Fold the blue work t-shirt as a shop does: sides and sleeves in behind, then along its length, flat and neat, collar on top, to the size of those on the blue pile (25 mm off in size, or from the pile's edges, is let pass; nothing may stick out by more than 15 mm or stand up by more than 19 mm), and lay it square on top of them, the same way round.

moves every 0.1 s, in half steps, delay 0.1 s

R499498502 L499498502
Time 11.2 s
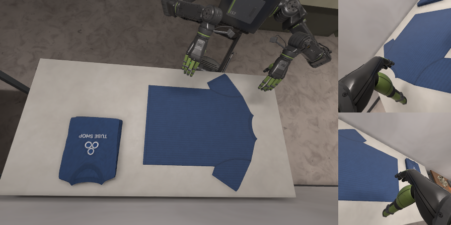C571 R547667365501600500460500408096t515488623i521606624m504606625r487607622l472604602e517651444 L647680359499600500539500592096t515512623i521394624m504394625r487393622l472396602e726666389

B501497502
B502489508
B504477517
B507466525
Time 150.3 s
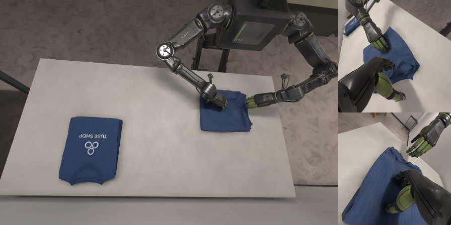C571 R596731341503600500599497489077t514500624i521592625m504591625r488586621l472588609e511672384 L652714339521597508598479499085t515503624i521404625m504403625r488403621l472404606e732668368

Ri500499500 L462500516
L460504518
Ri500498500 L460508518
Rt501502500 L462510518
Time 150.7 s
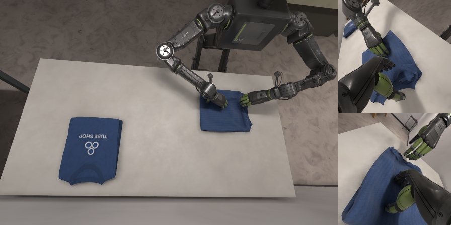C571 R596731341503600500599497489076t515500624i521591625m504590625r488585621l472587609e511672384 L644715343521597508598479499085t515503624i521404625m504403625r488403621l472404606e727670364

Rr500499500l500499500 L467510516
Rm500499500 L474510512
Rt500502500 L487512508
Rm500498500r500499500 L496516505
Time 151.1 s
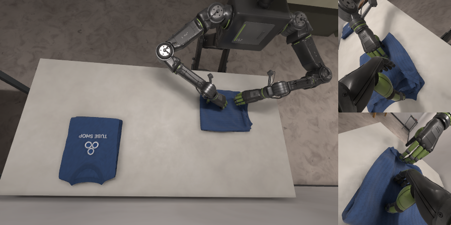C571 R596731340503600500599497489074t515501624i521591625m504590625r488584621l472586609e511672384 L638718345521597508598479499085t515503624i521404625m504403625r488403621l472404606e723672362

Ri500498500 L503520503
Rt500502500l500499500 L505522504
Rr500499500 L508520503500500500500
Rt500503500i500498500m500498500 L508514503
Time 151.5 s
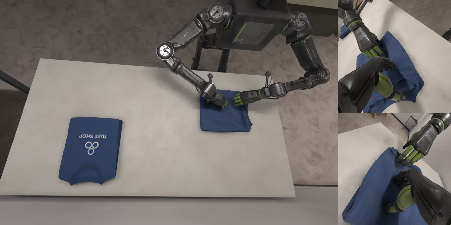C571 R596731340503600500599497489072t515502624i521590625m504589625r488584621l472585609e511672384 L639722345521597508598479499085t515503624i521404625m504403625r488403621l472404606e723674364

Rr500499500l500499500 L509506503
Rr500499500 L513502505
Ri500498500r500498500 L520500503
Rm500498500l500499500 L527498503
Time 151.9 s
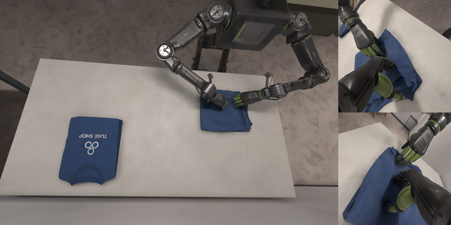C571 R596731341503600500599497489070t515503624i521589625m504588625r488582621l472584609e511672384 L642724346521597508598479499085t515503624i521404625m504403625r488403621l472404606e726674365

Rt500502500 L528498504
Ri500498500 L531498502
Rt500503500 L529498502
Rr500499500l500499500 L528500504e523490514
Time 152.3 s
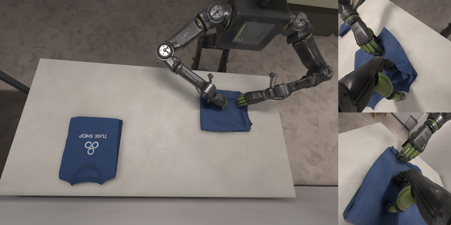C571 R596731341503600500599497489068t515504624i521588625m504587625r488581621l472583609e511672384 L648723346521598508598479499085t515503624i521404625m504403625r488403621l472404606e731674369

Ri500498500m500498500 L526500505
L524500504
L524502504
Rr500499500 L526502505
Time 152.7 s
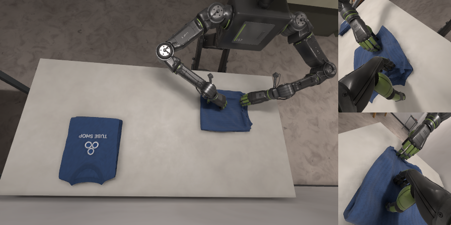C571 R596731341503600500599497489067t515505624i521587625m504586625r488581622l472582609e511672384 L653724347521597508598479499085t515503624i521403625m504403625r488403621l472404606e735672372

Rt500503500 L526502505
Ri500498500l500499500 L523502506
L521502505
Rt500503501m500498500r500499500 L522500504
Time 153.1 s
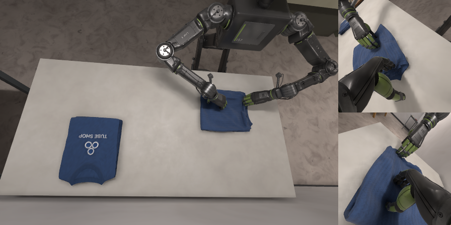C571 R596731341503600500599497489065t515506624i521586625m504586625r488580622l472582609e511672384 L659725347520598508598480498085t515503624i521403625m504403625r488403621l472404606e739672376

Rl500499500 L522498504
Ri500498500 L521496505
L520492505
L520488505
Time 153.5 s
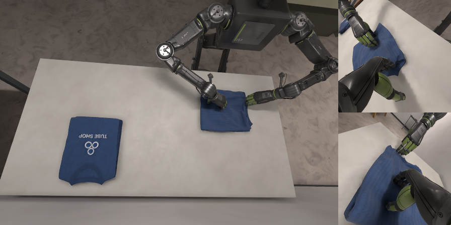C571 R596731341503600500599497489064t515506624i521585625m504584625r488579622l472581609e511672384 L663724348520598508598480499085t515503624i521403625m504403625r488403621l472404606e742671379

L518484502
L516482503
L509486503
hold
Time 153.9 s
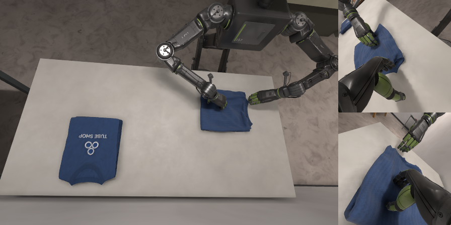C571 R596731341503600500599497489063t515506624i521585625m504584625r488579622l472581609e511672384 L667721348520598508598480499085t515503624i521403625m504403625r488403621l472404606e744669381

hold
hold
L494488487
R501498503t500499500i500502500m500502500r500504500l500504500 L488476473
Rt500494501i500508501m500509501r499512501l500510499 L483472469
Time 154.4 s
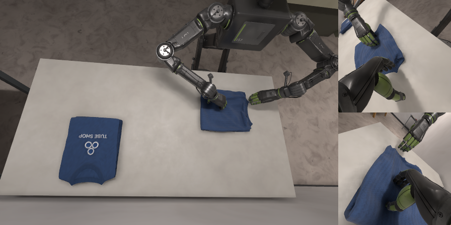C571 R596731341502600500599497489063t514506624i521585625m504584625r488579622l472581609e511672384 L666720346521597508598479499085t515503624i521403625m504403625r488403621l472404606e742668379

Rt501490500i500511500m500513500r500518500l500516497 L481474470
R499498502t501490500i500511500m500512500r500514500 L483478469
Rt501493499i500508499m500509499r500508499 L483480471
Rt500495499i500503500l500502499 L482484472
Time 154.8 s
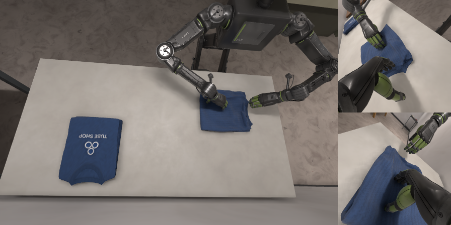C571 R596731341503600500599497489086t515496625i521598625m504597625r488597622l472597606e511672384 L662715339521597509598479498085t515503624i521403625m504403625r488403621l472404606e737668373

L480488472
Ri500499500m500499500 L481494470e473492474
L478498471
Rm500498500 L472500471
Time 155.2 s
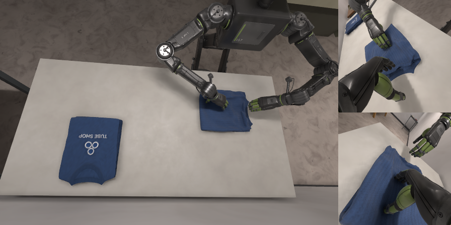C571 R596730341503600500599497489090t515494624i521598625m504600625r487599621l472597606e511672384 L658713332521597509598479498085t515503624i521403625m504403625r488403621l472404606e732667367

L468500470
Rt500500499 L464502470
L461504471
L463504474
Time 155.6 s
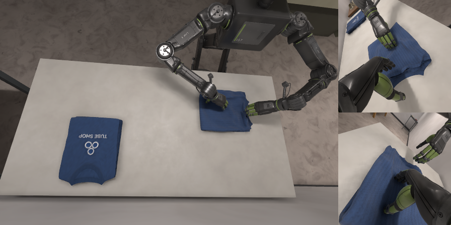C571 R596731341503600500599497489090t515494624i521598625m504599625r487599621l472597606e511672384 L650714325521597509598479498085t515503624i521403625m504403625r488403621l472404606e723667361

Rt500500501 L467506478
L474506482
Rt500501501 L481508487
L490510492
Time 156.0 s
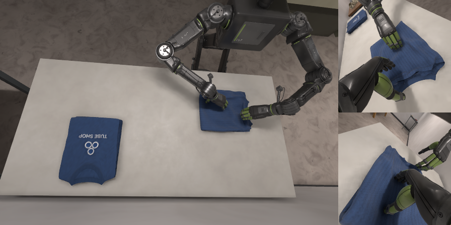C571 R596731341503600500599497489089t515494625i521598625m504599625r487599621l472597606e511672384 L644715320521597509598479498085t515503624i521403625m504403625r488403621l472404606e716668358

L496516499
L502522501
L503524499
L503522499
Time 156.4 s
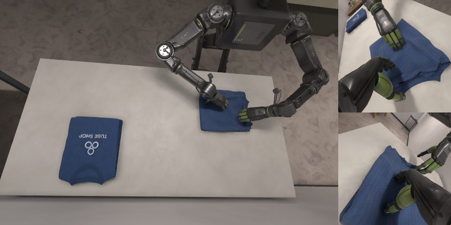C571 R596731341503600500599497489089t515495625i521598625m504599625r487599621l472597606e511672384 L643720319521597508598479498085t515503624i521403625m504403625r488403621l472404606e715671358

Rt501501499 L504520499
L508512501
L513502500
L519498500
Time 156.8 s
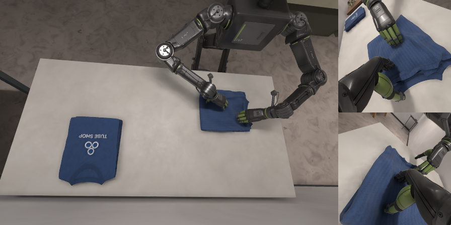C571 R596731340503600500599497489088t515495624i521598625m504599625r487599621l472597606e511672384 L644723319521597508598479498085t515503624i521403625m504403625r488403621l472404606e716672359

L526498499
Rt500500501 L530500500
L532500501
L530500500
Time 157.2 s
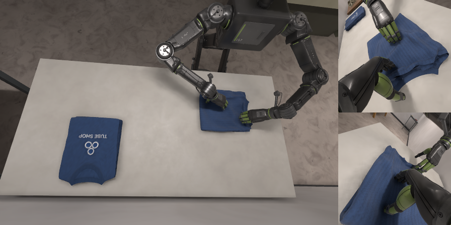C571 R596731341503600500599497489089t515495624i521598625m504599625r487599621l472597606e511672384 L649724318521597508598479499085t515503624i521403625m504403625r488403621l472404606e720672361

L526500499
L524500498
L522500497e509492503
L522502497
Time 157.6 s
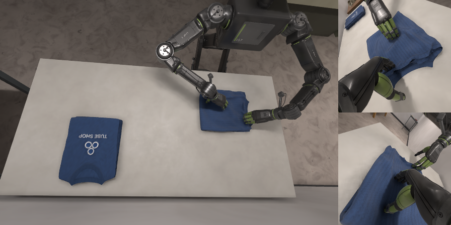C571 R596731341503600500599497489088t515495625i521598625m504599625r487599621l472597606e511672384 L655724317521597508598479498085t515503624i521403625m504403625r488403621l472404606e723672362

L524502498
L523502500
L522500499
L520498497
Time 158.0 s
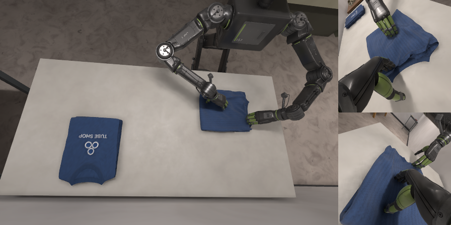C571 R596731341503600500599497489088t515495625i521598625m504599625r487599621l472597606e511672384 L660725317521597508598479499085t515503624i521403625m504403625r488403621l472404606e725671364

L520494497
L520490498
L518484498
Rt499500500 L516480497
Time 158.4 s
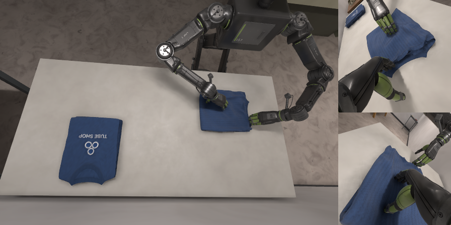C571 R596731341503600500599497489088t515495625i521598625m504599625r487599621l472597606e511672384 L664724316521597508598479498085t515503624i521403625m504403625r488403621l472404606e727670365

L515478499
L508484501
hold
L499498502
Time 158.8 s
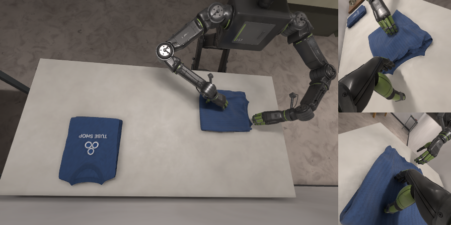C571 R596731341503600500599497489088t515495625i521598625m504599625r487599621l472597606e511672384 L667720315521597508598479499085t515503624i521403625m504403625r488403621l472404606e728669365

hold
hold
R500490500500502500500t500500499 L503496499498500499500
R502480501500504500500 L503492497496498499500
R501474503500506500500 L504488495494496500500
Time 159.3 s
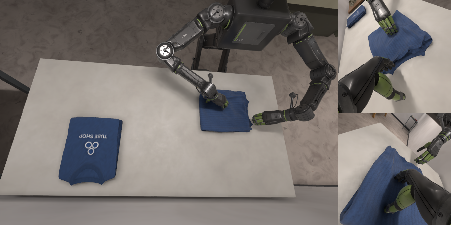C571 R596729340503600500599497488088t515496624i521598625m504599625r487599621l472597606e511671384 L667720315521597508598479499085t515503624i521403625m504403625r488403621l472404606e728669365

R501472503500506500500t500500501 L505486493494496500500
R502472501500506500500 L505488493494496500500
R504472501499506502500 L505490493494496500500
R506474502499510502500 L507490492494496500500
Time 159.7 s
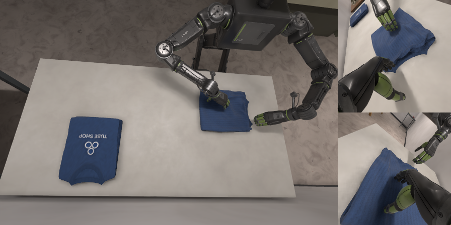C571 R596724340502600500599498483088t515495625i521598625m504599625r487599621l472597606e510669384 L668718313521598504598479503085t515503624i521403625m504403625r488403621l472404606e730668366

R506478500502516501500e497486497 L507490492494494500500
R506482500502522501500e499486496 L505490491497494501500
R509484499501526503500 L506490489499494502500
R515482499502528501500 L507492487499492502500
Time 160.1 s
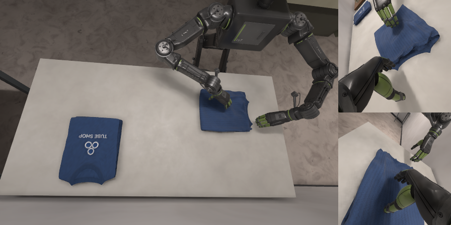C571 R597719340501600500595499470088t515496625i521598625m504599625r487599621l472597606e510666383 L669716310520598502598480508085t515503624i521403625m504403625r488403621l472404606e730667366

R520484498502528501500 L507492487500492500500
R522484499501530503500 L508492490500492500500
R523484500501532503500 L508490490497492501500
R528484499501532503500 L508492488497492501500
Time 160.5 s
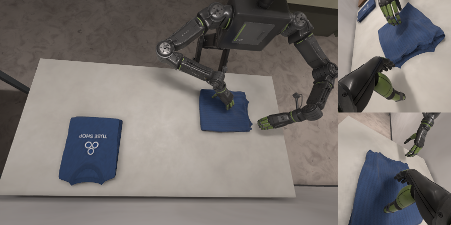C571 R601716339500600501586501449088t515496625i521598625m504599625r487599621l472597606e512666380 L670715307520598503597480514085t515503624i521403625m504403625r488403621l472404606e730667366

R530484498501532503500 L508492488499492502500
R533486497502534501500 L507492487500492500500
R533488497502534501500 L507494487500492500500
R533492497501534503500 L507494487499492502500
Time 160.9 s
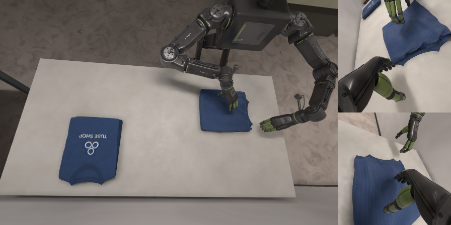C571 R608714338499600503571503429088t515496625i521598625m504599625r487599621l472597606e519668373 L672713304519598503596481520085t515503624i521403625m504403625r488403621l472404606e730666366

R533492497501534503500 L506494489499492502500
R535492497501534503500e547502462 L508496490500492500500
R533492497501534503500 L508496490500490500500
R531496496502534501500 L506496489499490502500
